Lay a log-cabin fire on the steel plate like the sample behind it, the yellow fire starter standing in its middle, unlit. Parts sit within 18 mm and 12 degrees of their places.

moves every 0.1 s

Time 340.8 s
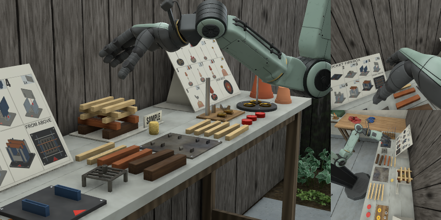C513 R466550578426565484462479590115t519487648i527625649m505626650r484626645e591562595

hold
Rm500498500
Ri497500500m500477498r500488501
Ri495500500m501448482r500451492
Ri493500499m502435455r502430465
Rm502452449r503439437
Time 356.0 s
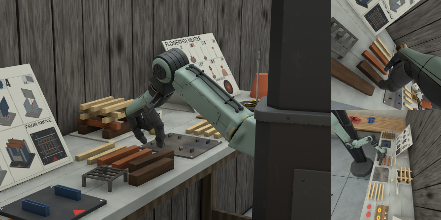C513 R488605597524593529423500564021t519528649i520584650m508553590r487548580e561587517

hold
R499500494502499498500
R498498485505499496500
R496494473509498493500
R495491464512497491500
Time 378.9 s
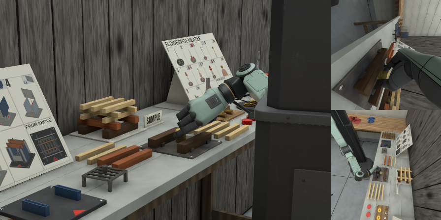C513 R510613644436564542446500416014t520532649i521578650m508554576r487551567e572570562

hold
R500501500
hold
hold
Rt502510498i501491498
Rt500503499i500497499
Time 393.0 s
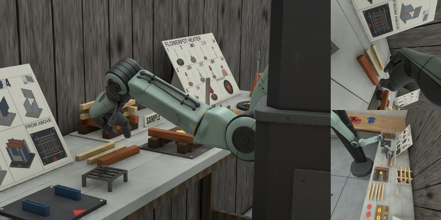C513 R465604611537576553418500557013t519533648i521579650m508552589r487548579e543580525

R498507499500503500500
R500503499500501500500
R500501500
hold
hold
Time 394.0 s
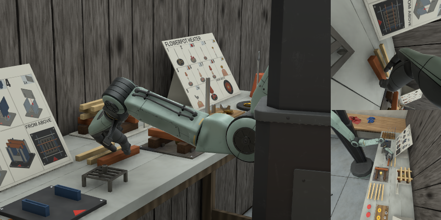C513 R465616611538577552419500559016t519531648i520580650m508552590r487548579e544581524

R500512499
R500506499
hold
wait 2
Rt500502500i500497500
Rt500504500i500495500
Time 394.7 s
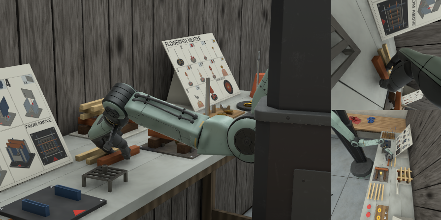C513 R465619610538577552419500559015t519532648i520579650m507552590r487548579e544581523

Rt500504500i500494500
Rt500504500i500494500
Rt500503500i501494500
Rt500503500i501494500
Rt501506499i501492498m500500499
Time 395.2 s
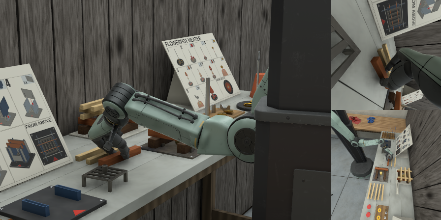C513 R465619610538577552419500559008t519535649i521574651m507552589r487548579e544581523

Rt502515496i503484494m501500497r500500497
Rt503524492i504476490m501500496r500500496
Rt503525491m500500496
R500498500t503526491i504476490m500500496r500500497
R500493500500499500500m500500496r500500497
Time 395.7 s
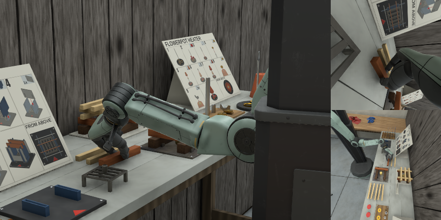C513 R465618610538577552419500559006t519537648i521571650m508552584r487548575e544581523

R502486502500497500500m500500496r500500497
R506477505500494500500m500500496r500501497
R512473508499490500500m500500496r500501497
R518475512499485500500
R521479516500482500500m500501497r500501497
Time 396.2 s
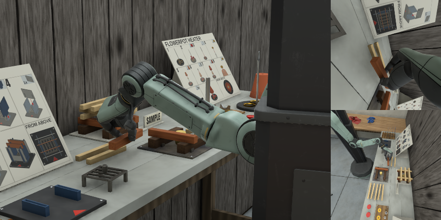C513 R470606615527577558409500541006t519537648i521571650m508553578r487549570e549583524

R523484518500482500500
R523487518500482500500
R523489518500482500500m500501499r500502498
R523490518500482500500
R523493518500482500500
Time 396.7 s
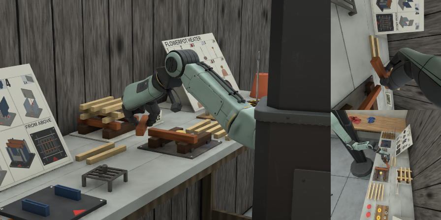C513 R481600624507577563401500511007t519537648i521571650m508554576r487552567e559585527

R523495518500482500500
R522496518500482500500
R522498518500482500500
R522499519500481499500
R522499519500481499500
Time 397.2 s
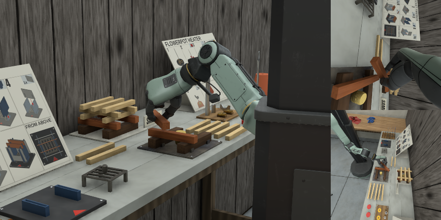C513 R494598635482577562404500472007t519537648i521571650m508554576r487552567e564583537

R522500519500482500500
R522501518499482500500
R522501518499482499500
R522501519500482499500
R521502519500482500500
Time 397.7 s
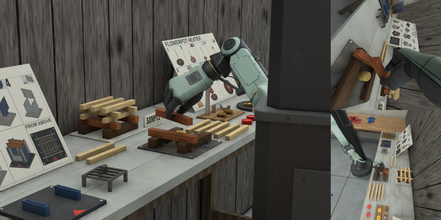C513 R505599644462577552419500441007t519537648i521571650m508554576r487552567e567576554

R521502519499482500500
R522502519499482499500
R521502519500483499500
R518504517500485500500
R514506512500488500500
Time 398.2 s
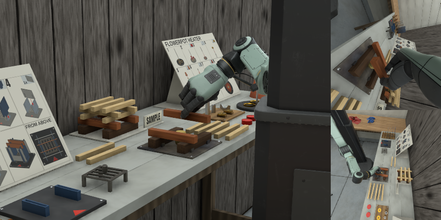C513 R515600653447576537442500418007t519537648i521571650m508554576r487552567e571561573

R508507507500493499500
R504507503500497499500
hold
hold
R500500500
hold
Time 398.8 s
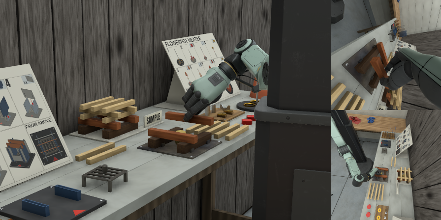C513 R517603655446577534446500416007t519537648i521571650m508554576r487552567e571557578

R500502499
R499507498500501499500
R499512497
R500514498500501500500
R500512499
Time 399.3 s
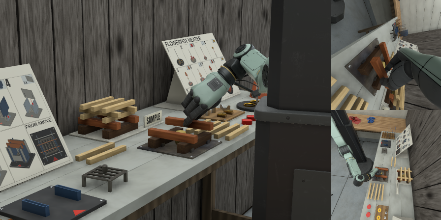C513 R517607654447577535445500416007t519537648i521571650m508554576r487552567e571558577

R500509500
R500507500
hold
hold
hold
Rt503522493i503480493
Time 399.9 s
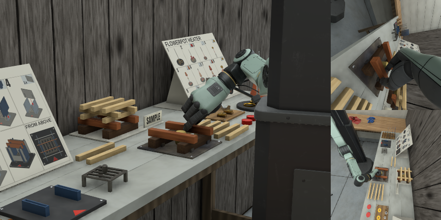C513 R517610654447577535445500416007t519537648i521571650m508554576r487552567e571558576

Rt501509498i501491498
Rt500499500i500501500
hold
Rt500499500
Ri500500499
Rt501498500i500502500
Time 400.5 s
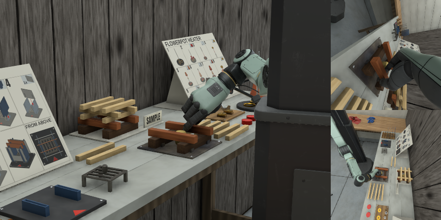C513 R517610654447577535445500416011t519534649i521574650m508554576r487552567e571558576

Rt501497500i500503500
Rt500497500i499503500
Rt500499500i499504500m500499503r500498504
Rt500501500m500499504r500497507
R500495500t500502500m500499509r500497509
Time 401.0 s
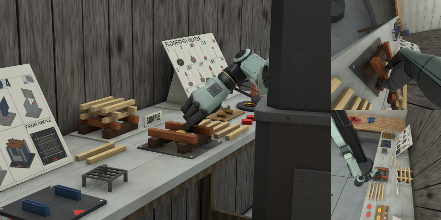C513 R517610654447577535445500416015t519532649i520578650m508553579r487550570e571558576

R500490500500501500500m500499505r500498507
R501483502500505500500m500500503r500499505
R501477506500509501500m500500503r500500503
R502480510501514501500r500500502
R502488514501517501500
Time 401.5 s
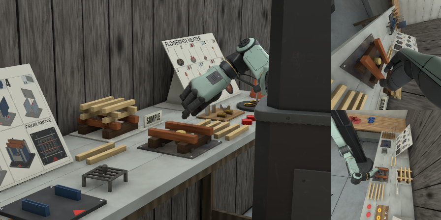C513 R518601658453576544432501427013t519533649i520579650m508553586r487548579e572562573

R502494516501519501500m499500503r500500501
R502497516501519501500
R502498516501519501500
R502499515501519501500m500500502
R502499516502518501500
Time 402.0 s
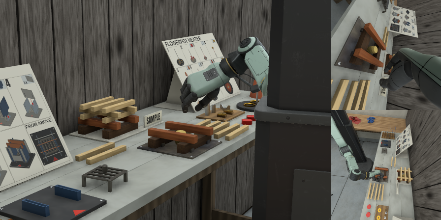C513 R519599667471575559410500456013t519533649i520579650m508552589r487548580e572567567

R502500516502518501500m500500501
R502500516502519501500
R502501516502519500500
R501502516502519500500
R501502516502519500500
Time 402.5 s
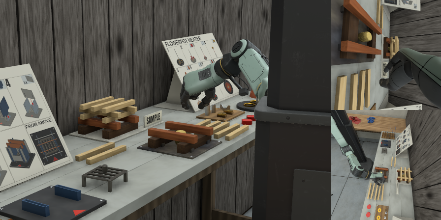C513 R522600677493574567400500490013t519533649i520579650m508552590r487548580e570570562

R501504516501519500500
R501504516502519500500
R502504516502519499500
R501505516502518499500
R501505517502518500500
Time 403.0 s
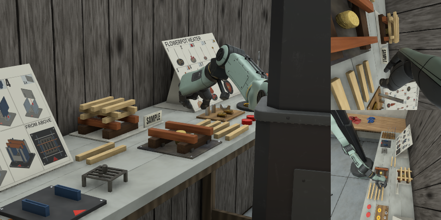C513 R524602686517572567403500526013t519533649i520579650m508552590r487548580e566570561

R501507517501519500500
R501508516501518499500
R500508514501515499500
R500509509501510499500
R500510505501506499500
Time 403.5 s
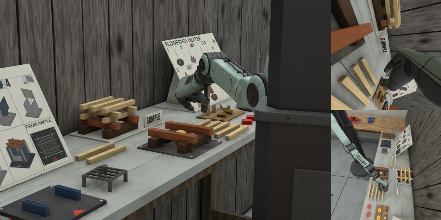C513 R525606693534571561413500550013t519533649i520579650m508552590r487548580e560567564

R501507502
hold
hold
hold
R500510500
R500519500
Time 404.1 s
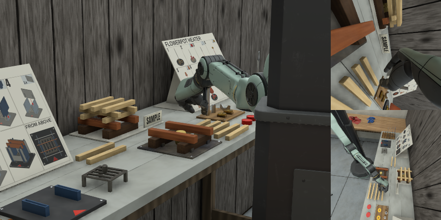C513 R525608694536571561414500552013t519533649i520579650m508552590r487548580e559567565

R500523499
R500522499
R500519499
R500513500
R500506500
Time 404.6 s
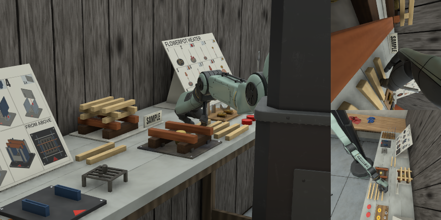C513 R525619693536571561414500552013t519534649i520579650m508552590r487548580e559566565

hold
hold
Rt500503500i500496500
Rt500505500i501495500
Ri501494500
Rt500504500i501494500
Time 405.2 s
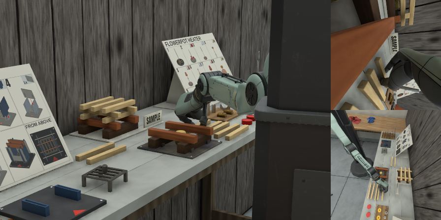C513 R525620693536571561414500551007t519537649i521576650m508552590r487548580e559566565

Rt500504500i501494500
Rt500504500i501493500
Rt500504500i501492499
Rt500503499i501493498
Rt501511496i502487495m500500497r500501497
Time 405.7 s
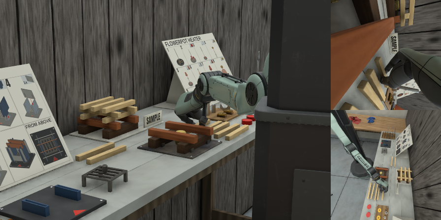C513 R525620693536571561414499551003t519540649i521571651m508552590r487548580e559566565

Rt502519493i503481492m500500496r500500496
R500499500t502521493i503480492
R500494500i504479492m500500496r500500497
R499484498t502517495i503483494m500500496r500500497
R496473494t502511497i502489497r500500497
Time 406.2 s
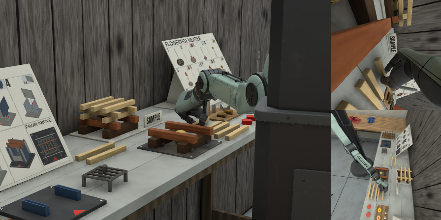C513 R525617693536571561414500551001t519541648i522570650m508553584r487549574e559567564

R490468486500501499500t502508497i501491497m500500496r500501497
R483469476500503499500t502510498i501489497m500500496r500501497
R479474467500503500500t502512497i502487496r500501497
R476477461500503500500t502515496i502485495m500500497r500501497
R476482458t503517494i503484494m500501497r500501497
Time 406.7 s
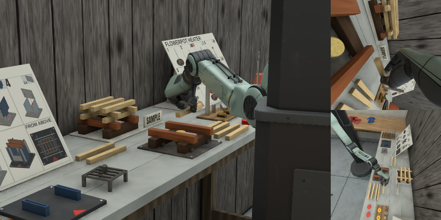C513 R517603681538571560416500554002t519541649i522570651m508553579r487550570e556573554

R477487456t503518494i503482493
R477490456t503520493i503480492m500501498r500501499
R476492456500499499500
R477495461
R481499469
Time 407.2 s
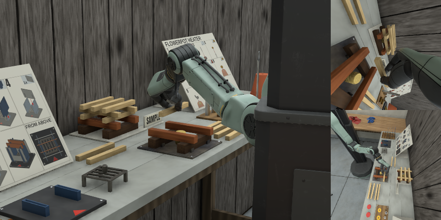C513 R503596655538570560416500554002t519541648i521570650m508554576r487551568e554579540

R486503479499500500500
R493508489t503517494i503483494
R497508496t503515495i503485495r500501499
Rt502509497i501491497m500500499
hold
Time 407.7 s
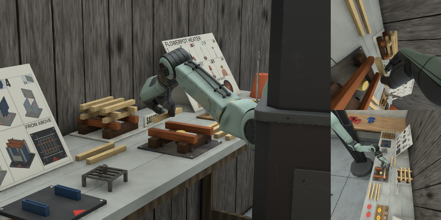C513 R499599649538571560416500554002t520541648i522570650m508554576r487552567e554581537

hold
R501505500500501500500
R502511500
R501514500500501501500
R500512500
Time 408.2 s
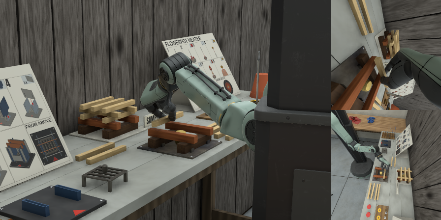C513 R499602649539571559416500555003t520541648i521570650m508554575r487552567e554581536

R500510500
R500508499
hold
R500501500
hold
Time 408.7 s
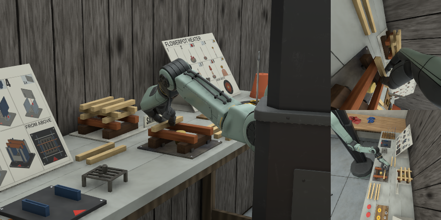C513 R499606649539571559417500555003t520540648i521570650m508554575r487552567e555581535

hold
Rt501505499i501495499
Rt500501500i500500501
Rt500499500i500501500
hold
Rt500499500i500501499
Rt500499500
Rt500495500i499505500m500500501r500500501
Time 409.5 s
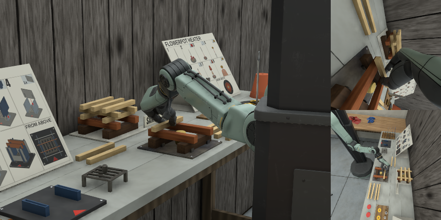C513 R499606649539571559417500555006t519538648i521573650m508554575r487552567e555581535

Rt500494500i499506500m500500505r500498505
Rt500496500m500499505r500496508
Rt501499500m500499509r500497508
Rt500501500m500500504r500499507
Rm500497506r500500505
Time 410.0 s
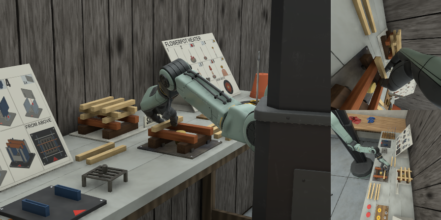C513 R499606649539571559417500555013t519534648i520579650m508553582r487549575e555581535

R501497500i500499500m500499505
R501492500m500500506
R498486498m500501502r500500501
R494479495m500501502
R486480489
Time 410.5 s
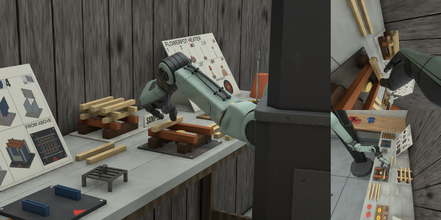C513 R498600648538571559416500555012t519534649i520578650m508552589r487549579e554581536

R476486481
R467494474500501499500
R461499470
R459503468
R459506468
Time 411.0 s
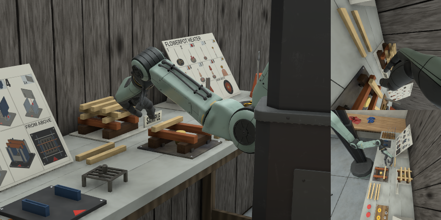C513 R480597634540571559417500556012t519534649i520578650m508552590r487549580e546579533

R460509468
R461512468
R464514471500500500500
R469514476
R478514482
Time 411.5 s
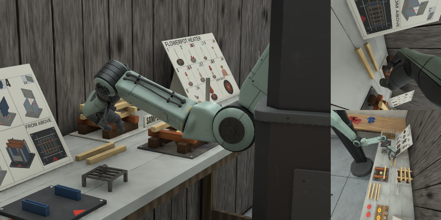C513 R459603618540570559417500556012t519534649i520578650m508552590r487549580e536576528

R489513490
R496509497
hold
hold
hold
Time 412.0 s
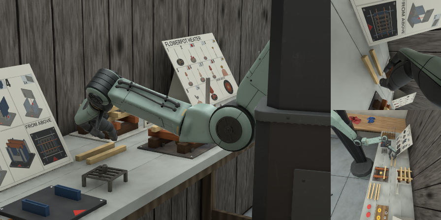C513 R456607616540570559417500556012t519534649i520578650m508552590r487549580e535576527

R500509500
R500518500500501501500
R500523500
R500523499
R500518499
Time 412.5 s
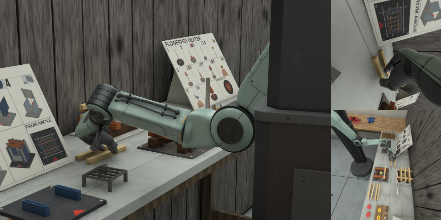C513 R456617616540571558418500557012t519534649i520578650m508552590r487549580e535576527

R500512500
R500506500
hold
hold
Rt500503500i500495500
Rt500504500i501494500
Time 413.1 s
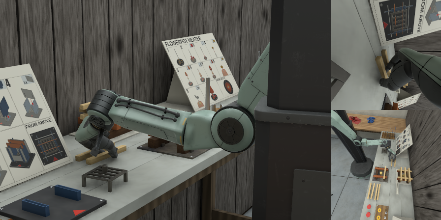C513 R456620616540571559418500557012t519534649i520578650m508552590r487549580e536577527

Rt500504500i501493500
Rt500504500i501493499
Rt500504500i501493499
Rt500504500
Rt501506498i502492497m500500499r500500499
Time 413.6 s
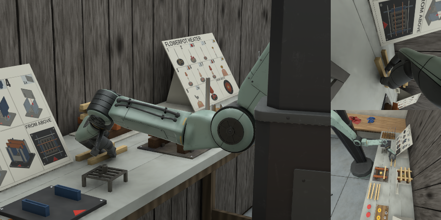C513 R456620616540571559418499557003t519539649i521571651m508552590r487549580e536577527

Rt502513496i503485495m500500496r500500496
Rt502519493i504479492
Rm500500496r500500496
R501498500t502519494i503479492m500500496r500500497
R501493500m500500496r500500497
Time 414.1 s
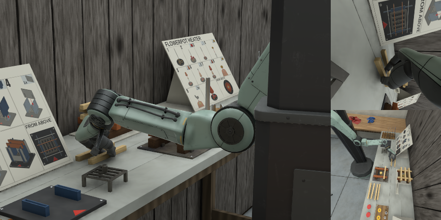C513 R456619616540571558418500557001t519541648i523570650m508552584r487549575e536577527

R503483502t503515495i502482494m500500496r500500497
R508471504t502509497i501489496m500500496r500501497
R518465508500499500500t502508498i501491497m500500496r500501497
R529464512500498500500t502509498i502490497m500500496r500501497
R537468516t502512497i502488497m500501497r500501497
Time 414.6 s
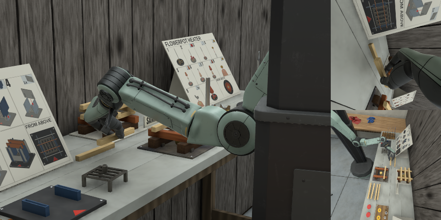C513 R462606618539571559417499555002t519539648i521570650m508553579r487550570e540579527

R542473518500499499500t502514496i502486496
R545480519t502516495i502484494m500501499r500502498
R547489519t503518494i503482493
R548495519t503520493i504480492
R549499518500501500500
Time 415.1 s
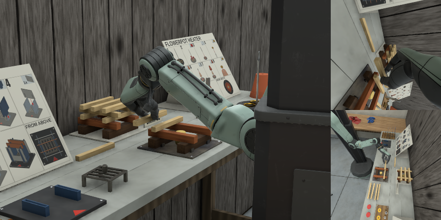C513 R489595629538571560416500554002t519540648i522569650m508554576r487552567e553583527

R550501517t503518494i503483493m500500499
R550500515t503515495i501484494
R546500512t502509498i500490497
R539502509500500499500t502508498i500491497
R528505506t502510497i501489496
